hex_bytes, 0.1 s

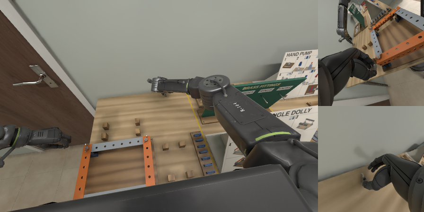R 49 603 546, -6 98 17, 75 -7 66, 36, tips 12 15 104, 20 64 105, 5 64 105, -8 34 55, -18 33 50. L -389 491 151, 0 100 0, -92 0 -40, 8, tips 13 -30 103, 19 -49 105, 5 -52 104, -8 -36 47, -19 -35 43. Base. Head -9 54. Camera 643, 0 81 58, 100 0 0

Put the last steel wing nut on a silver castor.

7F37F88308008008008D8800800800800800800800800800800800800800800800800800800800800800FFF800800800800800800800800800800800800800800800800800800800800
